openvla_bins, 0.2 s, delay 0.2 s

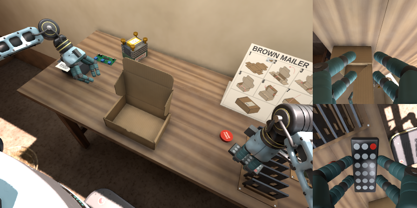R 273 162 525, -5 59 81, -75 51 -42, 34, tips 18 -25 130, 19 26 131, -19 25 131, -19 -25 131. L -276 -117 736, 52 69 50, 43 -72 55, 27, tips 19 22 131, 19 -22 131, -19 -22 131, -19 21 131. Base. Camera 1512, 5 -59 -81

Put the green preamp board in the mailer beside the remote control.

128 128 128 128 128 128 45 128 128 128 128 128 128 128 128 128 128 128 128 128 128 127 128 128 128 63 128 128 128 128 128 128 128 128 128 128 128 128 153 130 114
